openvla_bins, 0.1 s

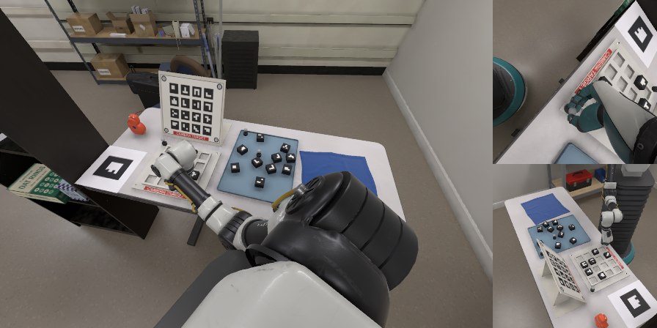R -206 119 776, 46 60 65, -88 21 43, 8, tips 14 36 124, 24 59 125, 6 59 124, -10 41 57, -21 41 52. Base. Head -50 51. Camera 732, 0 -62 -78

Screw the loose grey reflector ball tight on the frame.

128 128 128 128 153 160 0 128 128 128 128 128 128 128 128 128 128 129 127 128 128 128 128 128 128 128 128
